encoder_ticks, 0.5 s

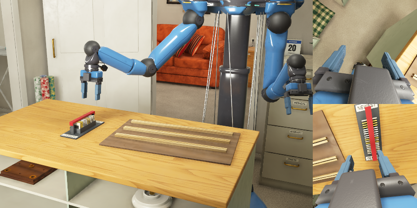R joints 40 44 74 4 -112 -33, 551 -589 160, 12 -1 -99, -10 -100 0, 62. L joints 21 -5 142 0 -109 0, 411 344 147, 45 17 -88, 36 -93 0, 94. Torso joints 698. Base. Camera 1997 205 629, -91 -30 -30, -31 95 1
2502,2554,2888,2097,771,1678,62,2290,1995,3669,2051,804,2045,94,698,0,0,2048

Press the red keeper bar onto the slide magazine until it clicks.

done
